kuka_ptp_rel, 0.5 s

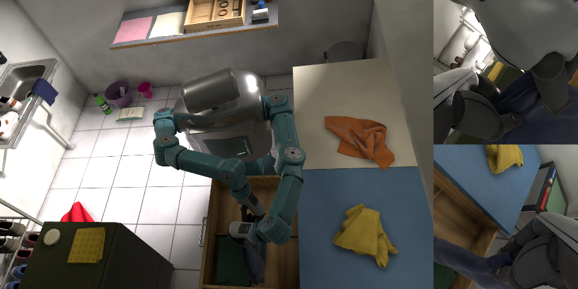R joints 134 -12 -98 57 -81 72 172, 582 115 1029, 30 -40 -87, 38 88 -28, 0, tips 14 36 125, 22 50 125, 8 51 126. L joints 115 11 -73 29 126 -97 -82, 640 88 1023, 6 -20 -98, 30 94 -18, 0, tips 23 -45 123, 21 -59 126, 5 -48 123. Torso joints 168. Base. Camera 1018 292 2121, -56 -22 -79, -5 97 -24

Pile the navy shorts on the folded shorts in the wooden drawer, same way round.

R: PTP_REL {A1 9.60, A2 3.21, A3 -16.75, A4 10.29, A5 15.99, A6 -14.30, A7 -0.50}
L: PTP_REL {A1 -1.80, A2 0.44, A3 -0.71, A4 5.83, A5 -0.93, A6 4.75, A7 3.25}
